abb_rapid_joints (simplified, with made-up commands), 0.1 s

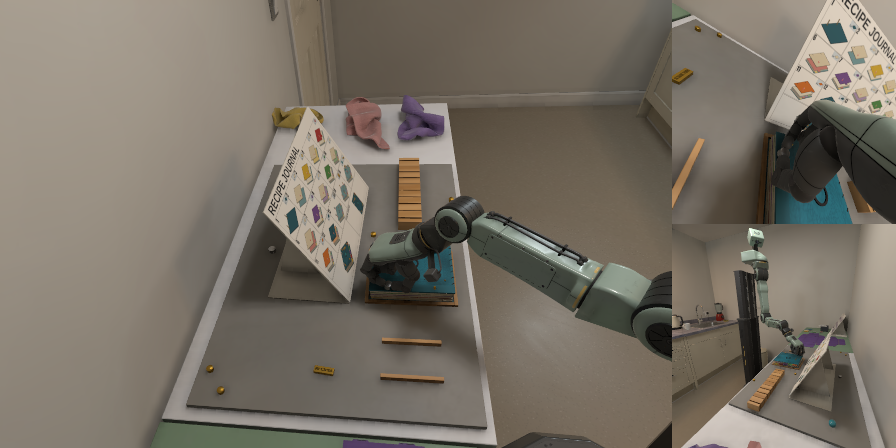R joints 37 2 91 12 -57 -19, 526 -267 47, 3 -1 -100, 93 -36 3, 4, tips 22 39 128, 25 70 131, 8 54 76, -13 51 67. Torso joints 829. Base. Camera 499 372 817, 15 -73 -67, -99 -12 -8
MoveAbsJ [37.0,2.4,91.3,12.1,-56.7,-19.2], v10, fine, tool0;
g_MoveTo 3.8;
Set_thumb [22.4,39.2,127.7];
Set_index [24.9,70.4,130.7];
Set_middle [8.2,53.7,76.2];
Set_ring [-13.4,50.6,67.4];
Set_torso [828.5];
Set_base [0.0,0.0,0.0];

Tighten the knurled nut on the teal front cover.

MoveAbsJ [33.1,1.2,92.7,0.0,-55.3,-0.1], v500, fine, tool0;
g_MoveTo 0.0;
Set_thumb [23.4,46.3,124.7];
Set_index [26.2,61.6,126.2];
Set_middle [8.2,53.2,76.4];
Set_ring [-13.3,50.7,67.4];
